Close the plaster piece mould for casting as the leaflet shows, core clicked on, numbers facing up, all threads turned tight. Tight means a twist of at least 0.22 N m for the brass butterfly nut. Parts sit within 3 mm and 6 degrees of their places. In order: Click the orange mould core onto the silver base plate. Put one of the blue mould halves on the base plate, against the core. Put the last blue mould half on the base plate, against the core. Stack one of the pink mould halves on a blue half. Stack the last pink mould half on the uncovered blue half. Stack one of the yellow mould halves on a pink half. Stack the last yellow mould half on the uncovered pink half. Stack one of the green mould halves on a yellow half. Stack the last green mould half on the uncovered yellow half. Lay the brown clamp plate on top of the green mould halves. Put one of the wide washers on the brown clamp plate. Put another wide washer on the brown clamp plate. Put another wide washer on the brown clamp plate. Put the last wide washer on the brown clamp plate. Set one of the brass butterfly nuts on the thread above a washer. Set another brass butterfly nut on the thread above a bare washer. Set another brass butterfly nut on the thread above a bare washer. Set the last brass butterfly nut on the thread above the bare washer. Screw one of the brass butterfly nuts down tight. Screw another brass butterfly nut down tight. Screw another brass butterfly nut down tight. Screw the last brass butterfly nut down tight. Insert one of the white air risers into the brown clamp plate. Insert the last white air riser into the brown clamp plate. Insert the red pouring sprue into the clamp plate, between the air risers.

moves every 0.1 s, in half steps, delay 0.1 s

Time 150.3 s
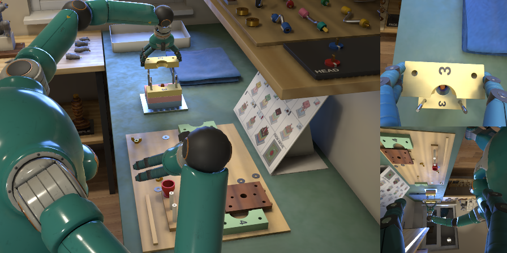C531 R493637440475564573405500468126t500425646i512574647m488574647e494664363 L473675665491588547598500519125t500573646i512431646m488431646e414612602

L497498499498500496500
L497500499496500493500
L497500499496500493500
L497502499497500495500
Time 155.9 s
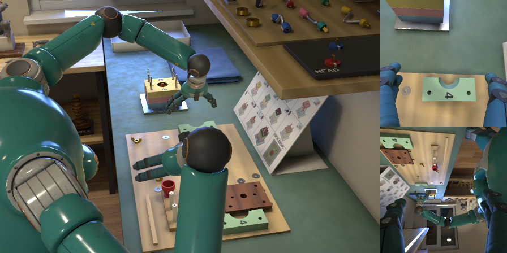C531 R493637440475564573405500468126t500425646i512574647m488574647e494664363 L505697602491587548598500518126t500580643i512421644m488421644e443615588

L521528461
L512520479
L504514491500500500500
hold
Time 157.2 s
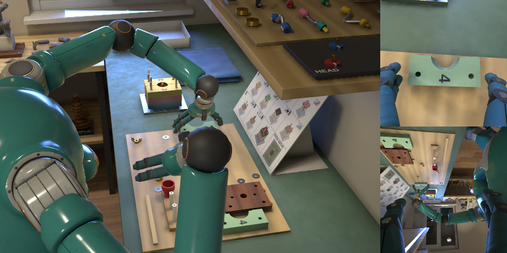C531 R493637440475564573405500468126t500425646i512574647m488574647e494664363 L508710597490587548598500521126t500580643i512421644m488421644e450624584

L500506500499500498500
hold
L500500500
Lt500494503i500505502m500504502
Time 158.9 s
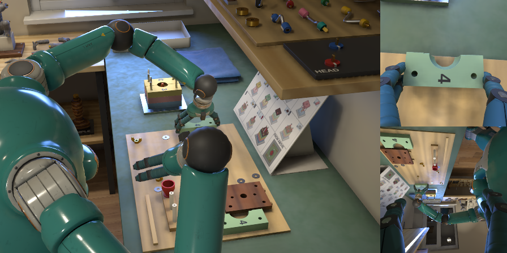C531 R493637440475564573405500468126t500425646i512574647m488574647e494664363 L507705599491588547598499520125t500573646i512431646m488431646e446619587

L461440562
L453444572
L451446578501502502500
L450448579
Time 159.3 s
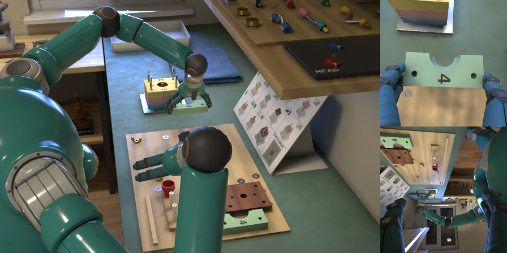C531 R493637440475564573405500468126t500425646i512574647m488574647e494664363 L498693614491588547598500520125t500573646i512431646m488431646e432612594

L451448578
L451446578500500500500
L451448576
L454452574500502500500e448484512
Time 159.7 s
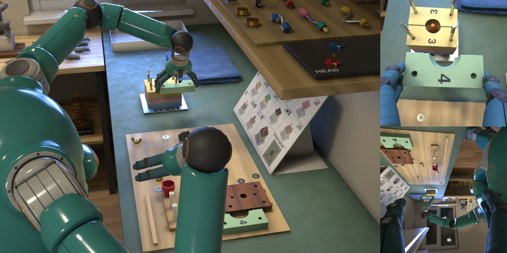C531 R493637440475564573405500468126t500425646i512574647m488574647e494664363 L487681631491588547598500519125t500573646i512431646m488431646e418609599

L457460571e455488509
L465476555e468496507
L475492539
L487498522
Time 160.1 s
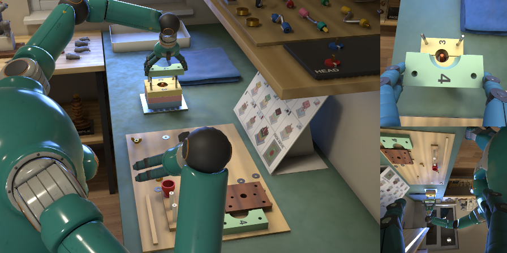C531 R493637440475564573405500468126t500425646i512574647m488574647e494664363 L478674645491588547598500518125t500573646i512431646m488431646e411607601

L494508510
hold
L500502500
hold
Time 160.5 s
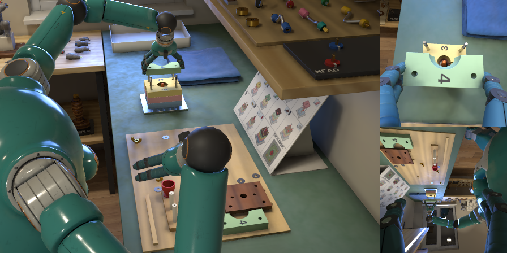C531 R493637440475564573405500468126t500425646i512574647m488574647e494664363 L477675647491588547598500518125t500573646i512431646m488431646e411608601

hold
L502500499504500503500
L504500498506500504500
L504500498507500505500
L504502498505500506500
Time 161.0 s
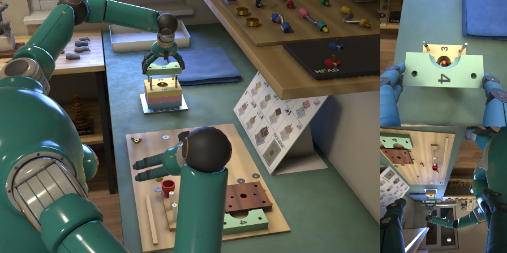C531 R493637440475564573405500468126t500425646i512574647m488574647e494664363 L477676647489586550598502519125t500573646i512431646m488431646e413608601

L501506497
L499512498
L500516500
L500520500
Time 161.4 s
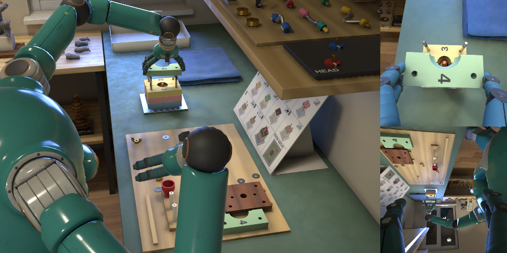C531 R493637440475564573405500468126t500425646i512574647m488574647e494664363 L477678647487585551598504519125t500573646i512431646m488431646e414609601

L500522500
L502524499
L502526499
L502526499t500463506i500531504m500531504
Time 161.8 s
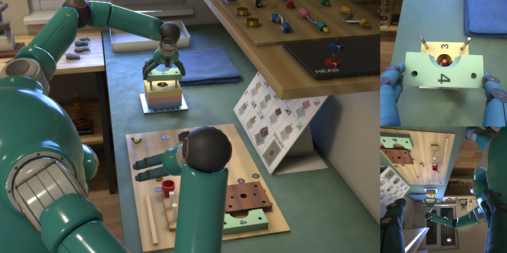C531 R493637440475564573405500468126t500425646i512574647m488574647e494664363 L477683647487585551598504519125t500573646i512431646m488431646e415611601

L501518497
hold
hold
hold
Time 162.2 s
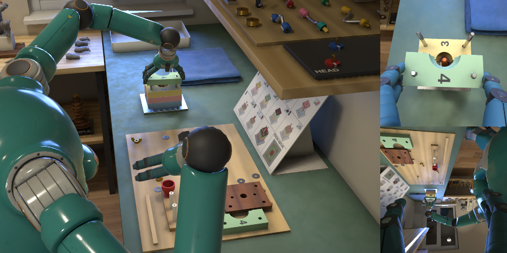C531 R493637440475564573405500468126t500425646i512574647m488574647e494664363 L477686647487585552598504518125t500573646i512431646m488431646e415612601

L501512497497498495500
L501524497495496489500
L501520497
L501510497
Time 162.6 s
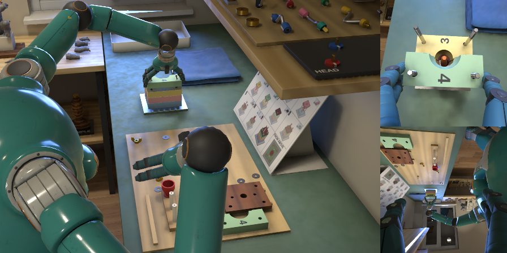C531 R493637440475564573405500468126t500425646i512574647m488574647e494664363 L477690647490586549598500520125t500573646i512431646m488431646e414613602

L503512496
L503518496
hold
hold
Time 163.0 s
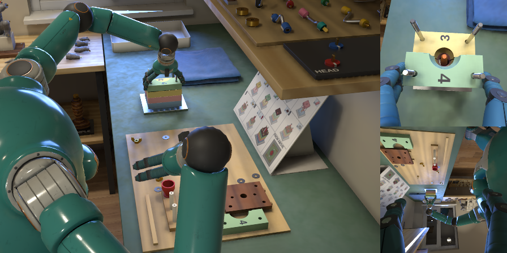C531 R493637440475564573405500468126t500425646i512574647m488574647e494664363 L477692647490586550598500520125t500573646i512431646m488431646e415614602

L501502497
hold
L500498500500500500500
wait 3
L502500499t500469506i500527504m500526504
Lt500487504i500511503m500511503
Lt500501500i500499500m500499500
Lt500502500i500498500m500498500
Lt500503499i500498500m500498500
Lt500503498i500497500m500497500
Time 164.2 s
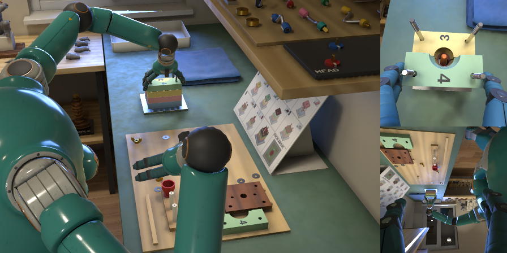C531 R493637440475564573405500468126t500425646i512574647m488574647e494664363 L477692647491586550598499519126t500576645i512428646m488427646e414614602

Lt500506496i500492498m500492498
Lt500504497i500493498
Lt500502499i500496498m500496498
Lm500500499
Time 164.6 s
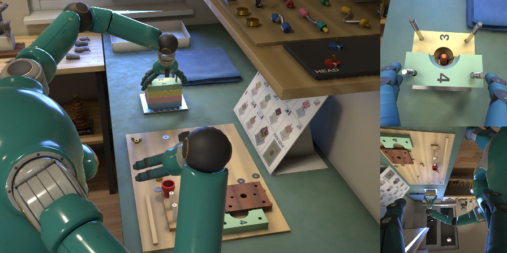C531 R493637440475564573405500468126t500425646i512574647m488574647e494664363 L477692647491586550598499519126t500581642i512421644m488420644e415614602

hold
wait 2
L500496496500502500500
L504488489498504501500
L510484475497512499500
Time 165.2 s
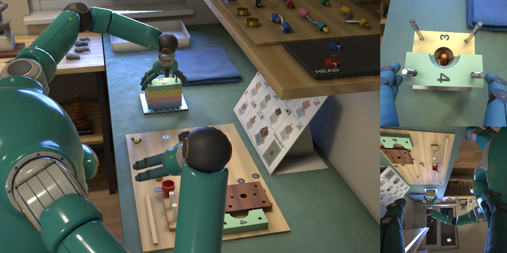C531 R493637440475564573405500468126t500425646i512574647m488574647e494664363 L477691646491586550598500518126t500581642i512420644m488421643e414613602

L514484455499524498500
L521490434500536500500
L528496417498544501500
L532502406498550501500
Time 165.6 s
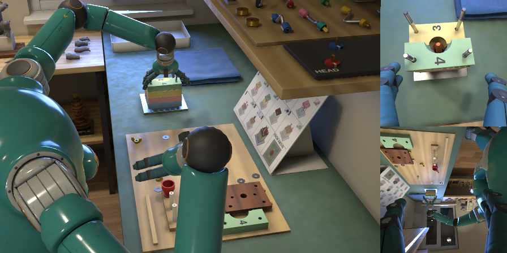C531 R493637440475564573405500468126t500425646i512574647m488574647e494664363 L482689635502587550600500497126t500581642i512420644m488421643e410611602

L532504402500554500500e492486497
L532506402500554500500
L533506401498554501500
L533508401498554501500
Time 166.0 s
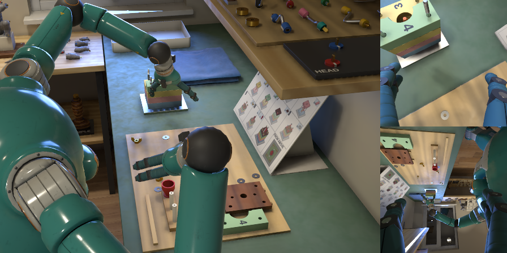C531 R493637440475564573405500468126t500425646i512574647m488574647e494664363 L489689613521587545591500458126t500581642i512420644m488421643e410609602

L532508403497554499500
L532508403497554499500e519494493
L534506403498556501500
L536506402498556501500
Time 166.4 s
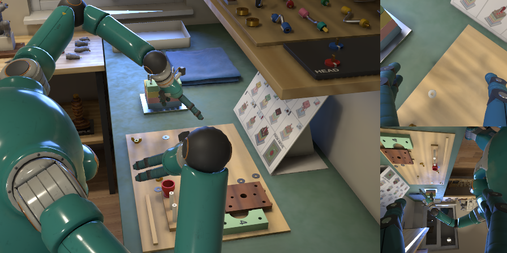C531 R493637440475564573405500468126t500425646i512574647m488574647e494664363 L497691591537587532565500424126t500581642i512420644m488421643e414609600

L534506403498554501500
L532508403498554501500
L534506403497554499500e541498484
L534506403499554498500e547496479
